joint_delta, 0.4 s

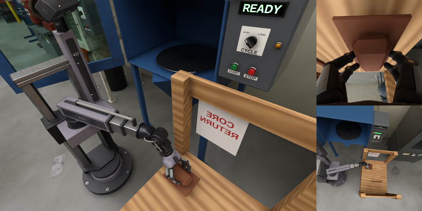R joints -19 62 62 -12 -60 -68, 752 194 638, 53 0 -85, 0 100 0, 63, tips 19 -34 146, 18 46 146, -18 46 146, -18 -34 146. Torso joints 517. Camera 993 -99 1448, -58 49 -65, 70 70 -10

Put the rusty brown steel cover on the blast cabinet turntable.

R499499499495509503485t500532488i500450485m500450485r500546479 T549
